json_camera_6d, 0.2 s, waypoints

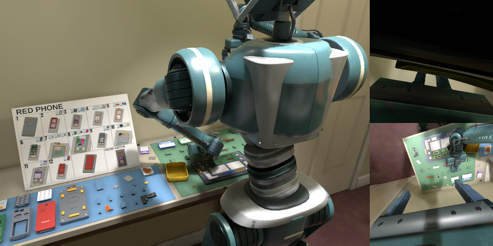R 208 -204 1087, 0 90 44, -93 16 -34, 110. L 36 102 1243, -34 5 94, -92 17 -35, 22. Base. Camera 656, 0 -90 -44
{"right": {"position": [0.208, -0.204, 1.087], "rotation": [0.373, 0.403, -0.836, -0.928, 0.165, -0.335], "gripper": 0.110}, "left": {"position": [0.036, 0.102, 1.243], "rotation": [0.176, 0.984, 0.013, -0.922, 0.169, -0.348], "gripper": 0.022}, "base": [0.000, 0.000, 0.000]}

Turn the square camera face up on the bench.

{"right": {"position": [0.208, -0.204, 1.087], "rotation": [0.373, 0.402, -0.836, -0.928, 0.165, -0.335], "gripper": 0.110}, "left": {"position": [0.036, 0.109, 1.246], "rotation": [0.176, 0.984, 0.013, -0.922, 0.169, -0.348], "gripper": 0.022}, "base": [0.000, 0.000, 0.000]}
